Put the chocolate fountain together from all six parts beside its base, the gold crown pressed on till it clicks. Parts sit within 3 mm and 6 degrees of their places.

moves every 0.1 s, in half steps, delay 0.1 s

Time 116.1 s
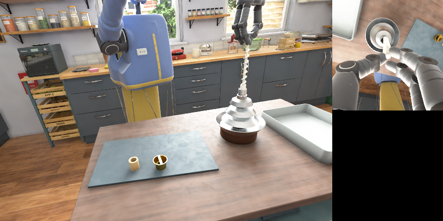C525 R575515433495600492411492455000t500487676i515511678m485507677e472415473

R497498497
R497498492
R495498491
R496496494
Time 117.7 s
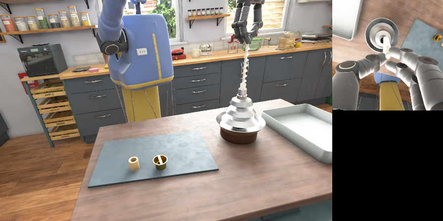C525 R575514432495600492411492455000t500487676i515511678m485507677e471415474

R500498504
hold
hold
hold
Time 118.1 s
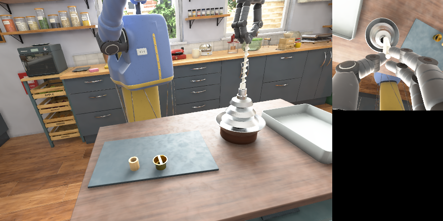C525 R575514432495600492411492455000t500487676i515511678m485507677e471415474

R501498503504500500500
R501498503508500497500
R501498503508500497500i500495499
R499496502506500496500
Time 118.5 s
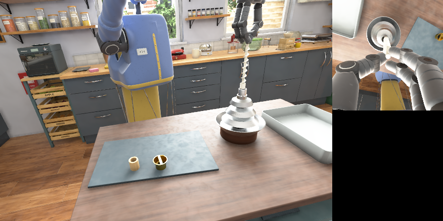C525 R575514432496600496411495455000t500487676i515511678m485507677e470416472

hold
hold
hold
hold
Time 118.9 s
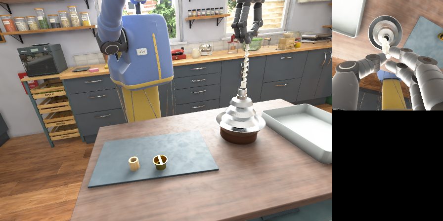C525 R575514432497600497411497455000t500487676i515511679m485507677e469416471

R500500504497500501500
R500500504497500503500
R502498505494500504500
R504498506494500504500
